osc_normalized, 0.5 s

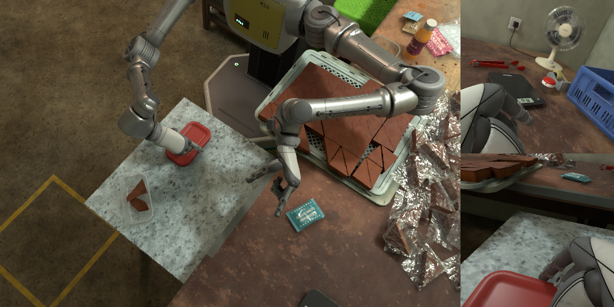R 577 58 22, -47 0 -88, 1 100 0, 64, tips 10 -4 134, 17 105 136, 7 47 72, -11 44 63. L 658 401 234, 79 -21 -58, -26 -97 0, 72, tips 9 10 133, 16 -111 135, 7 -47 80, -11 -44 71. Camera 995 508 1219, -35 -23 -91, -59 80 2

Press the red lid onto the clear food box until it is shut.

[-0.001, 0.002, 0.389, 0.000, 0.000, 0.000, 0.05, 0.000, 0.000, 0.000, 0.000, 0.000, 0.000, 0.000, 0.003, -0.023, 0.000, 0.015, -0.015, 0.000, 0.000, 0.000, 0.000, 0.000, 0.000, -0.40, 0.000, 0.000, 0.000, 0.000, 0.000, 0.000, 0.000, 0.000, 0.000, 0.000, 0.000, 0.000]
